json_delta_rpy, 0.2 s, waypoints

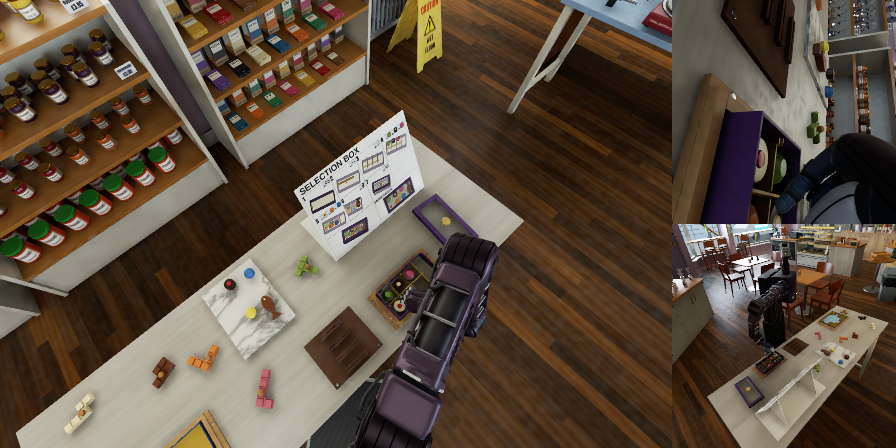R 115 -480 54, 34 -52 -79, 86 51 4, 20, tips 12 16 104, 12 60 106, 6 38 53, -8 36 47, -18 36 43. Base. Camera 152 -210 1008, 26 -35 -90, -88 -48 -6

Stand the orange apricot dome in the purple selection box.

{"arm": {"position": {"x": 11.8, "y": 3.4, "z": 33.6}, "thumb": {"thumb_x": -0.4, "thumb_y": 0.1, "thumb_z": 0.2}, "index": {"index_x": 0.0, "index_y": 0.1, "index_z": 0.0}, "middle": {"middle_x": 0.0, "middle_y": -1.0, "middle_z": 4.0}, "ring": {"ring_x": 0.0, "ring_y": -1.0, "ring_z": 4.0}, "little": {"little_x": 0.0, "little_y": 0.0, "little_z": 2.0}}, "base": {"forward": 0.7, "left": 0.6, "turn_left": 0.0}}
